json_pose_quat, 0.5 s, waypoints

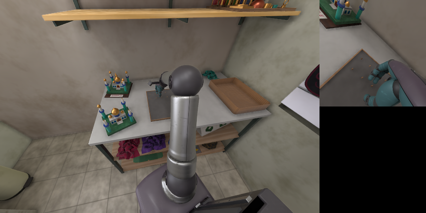R 629 -207 920, 0 0 -100, 99 -17 0, 32, tips 15 23 124, 24 70 125, 6 70 126, -10 40 66, -21 39 60. Base. Camera 14 114 1466, 62 -33 -71, -47 -88 0
{"arm": {"position": [0.629, -0.207, 0.920], "rotation": [0.001, -0.765, -0.644, -0.001], "gripper": 0.032, "thumb": [0.015, 0.023, 0.124], "index": [0.024, 0.070, 0.125], "middle": [0.006, 0.070, 0.126], "ring": [-0.010, 0.040, 0.066], "little": [-0.021, 0.039, 0.060]}, "base": [0.000, 0.000, 0.000]}

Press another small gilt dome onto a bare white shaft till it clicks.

{"arm": {"position": [0.620, -0.337, 0.877], "rotation": [0.002, -0.786, -0.618, -0.001], "thumb": [0.015, 0.022, 0.124], "index": [0.024, 0.071, 0.125], "middle": [0.006, 0.071, 0.126], "ring": [-0.010, 0.040, 0.065], "little": [-0.021, 0.039, 0.059]}}
